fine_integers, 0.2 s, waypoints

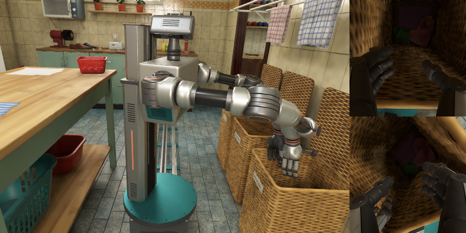R 654 -4 582, 24 13 -96, -35 -91 -21, 50, tips 0 -35 145, 23 33 146, 0 33 146, -23 33 146. L 600 116 551, 10 0 -99, 30 -95 3, 51, tips 0 35 145, 23 -33 146, 0 -33 146, -23 -33 147. Base. Camera 385 -1014 1151, -28 89 -35, 95 31 4
65358,-425,58151,-28916,5728,-3225,5022,0,-3496,14465,2303,3342,14637,0,3297,14637,-2303,3311,14636,60012,11646,55065,30888,4787,1626,5056,0,3484,14484,2303,-3290,14632,0,-3342,14623,-2303,-3319,14682,0,0,0

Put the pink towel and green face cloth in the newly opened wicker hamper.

65028,-804,61750,-28939,5720,-3173,5004,0,-3482,14451,2303,3378,14620,0,3286,14644,-2303,3301,14643,59621,11875,59964,30918,4780,1536,5022,0,3456,14479,2303,-3300,14625,0,-3332,14630,-2303,-3308,14689,-9,7,3
